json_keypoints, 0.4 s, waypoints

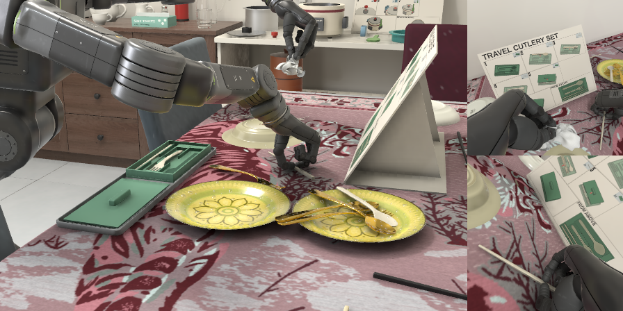R 570 -68 746, 0 1 -100, 92 40 0, 0, tips 18 36 106, 20 53 108, 6 44 67, -10 40 60, -21 40 54. L 580 153 953, -13 -41 -90, -95 30 0, 0, tips 19 -40 125, 26 -51 126, 6 -43 123, -10 -43 56, -22 -42 51. Base. Camera 479 -1302 1197, -3 95 -32, 100 3 -1
{"right": {"points": [570.2, -69.1, 866.0, 561.3, -72.3, 745.9, 579.6, -64.3, 746.0], "thumb": [17.7, 36.3, 105.7], "index": [19.8, 52.9, 107.7], "middle": [6.3, 43.9, 67.3], "ring": [-9.5, 40.3, 59.9], "little": [-21.1, 39.7, 54.2]}, "left": {"points": [595.0, 202.2, 1061.8, 570.2, 155.9, 953.4, 589.3, 150.0, 953.4], "thumb": [18.7, -39.7, 125.3], "index": [25.6, -50.7, 125.9], "middle": [6.1, -43.4, 123.5], "ring": [-10.4, -42.9, 56.1], "little": [-21.9, -41.7, 51.0]}, "base": [0.0, 0.0, 0.000]}

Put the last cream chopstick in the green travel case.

{"right": {"points": [570.0, -68.8, 872.9, 561.2, -71.9, 752.8, 579.5, -63.9, 752.9], "thumb": [18.2, 39.2, 103.9], "index": [20.3, 49.3, 105.9], "middle": [6.3, 43.9, 64.3], "ring": [-9.6, 40.4, 58.4], "little": [-21.1, 40.7, 52.2]}, "left": {"points": [595.4, 200.8, 1062.2, 570.3, 155.6, 953.4, 589.4, 149.6, 953.4], "thumb": [15.9, -50.9, 121.3], "index": [22.5, -42.9, 123.2], "middle": [5.9, -42.8, 122.9], "ring": [-10.5, -43.0, 55.8], "little": [-21.3, -41.0, 51.2]}, "base": [0.0, -0.1, 0.000]}
